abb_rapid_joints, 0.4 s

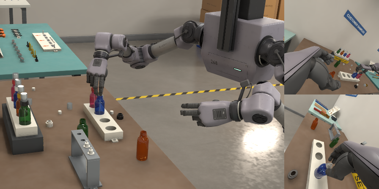R joints 12 57 126 73 -79 -5, 469 -343 132, 5 4 -100, 77 64 6, 23, tips 15 28 124, 22 65 125, 5 66 126, -11 40 65, -27 38 59. L joints 25 42 115 100 -71 45, 501 203 251, -26 -90 -34, -96 27 0, 62, tips 15 -9 125, 24 -85 125, 5 -86 125, -11 -40 66, -27 -37 60. Torso joints 388. Base. Camera 1552 1077 787, -64 -69 -35, -74 67 5
T_ROB_R: MoveAbsJ [12.3,56.9,126.1,73.4,-78.7,-4.8], vmax, fine, tool0;
T_ROB_R: g_MoveTo 23.0;
T_ROB_R: Set_thumb [14.7,27.8,124.5];
T_ROB_R: Set_index [22.1,65.5,125.2];
T_ROB_R: Set_middle [5.0,66.1,125.6];
T_ROB_R: Set_ring [-11.3,40.3,65.3];
T_ROB_R: Set_little [-27.1,37.8,58.8];
T_ROB_L: MoveAbsJ [25.3,42.0,115.2,100.3,-71.2,44.6], vmax, fine, tool0;
T_ROB_L: g_MoveTo 61.8;
T_ROB_L: Set_thumb [15.3,-8.6,124.7];
T_ROB_L: Set_index [24.0,-85.3,125.4];
T_ROB_L: Set_middle [5.0,-85.5,125.0];
T_ROB_L: Set_ring [-11.3,-40.0,65.9];
T_ROB_L: Set_little [-27.0,-37.4,59.5];
Set_torso [387.5];
Set_base [0.0,0.0,0.0];

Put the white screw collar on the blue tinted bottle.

T_ROB_R: MoveAbsJ [15.4,57.2,126.4,73.8,-81.0,-2.1], vmax, fine, tool0;
T_ROB_R: g_MoveTo 29.8;
T_ROB_R: Set_thumb [14.7,23.0,124.7];
T_ROB_R: Set_index [22.1,70.5,125.2];
T_ROB_R: Set_middle [5.0,70.1,125.6];
T_ROB_R: Set_ring [-11.3,40.3,66.1];
T_ROB_R: Set_little [-27.2,37.9,59.1];
T_ROB_L: g_MoveTo 61.7;
T_ROB_L: Set_thumb [15.3,-8.6,124.8];
T_ROB_L: Set_index [24.3,-85.1,125.4];
T_ROB_L: Set_middle [5.0,-85.4,125.0];
T_ROB_L: Set_ring [-11.4,-39.9,66.0];
T_ROB_L: Set_little [-27.2,-37.4,59.3];
Set_base [0.0,0.1,0.0];
